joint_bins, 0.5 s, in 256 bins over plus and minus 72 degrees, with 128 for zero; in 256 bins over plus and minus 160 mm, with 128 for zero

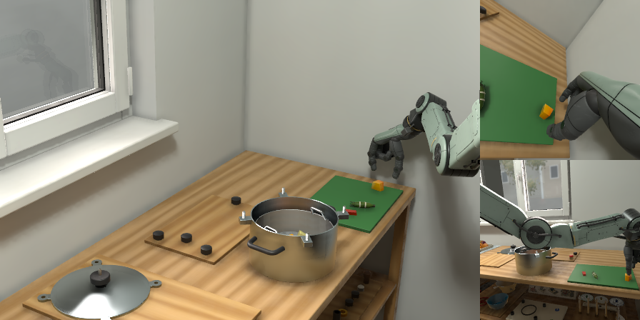R joints 47 47 53 26 -74 -47, 660 -467 857, 0 0 -100, 100 -2 0, 41, tips 20 15 149, 20 97 150, 8 52 89, -13 48 79. Torso joints 604. Base. Camera -448 1210 1662, 67 -64 -37, -68 -73 2

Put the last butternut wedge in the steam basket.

127 132 106 135 140 112 67 128 133 128 128 121 128 128 128 128 128 128 128 128 128 128 128
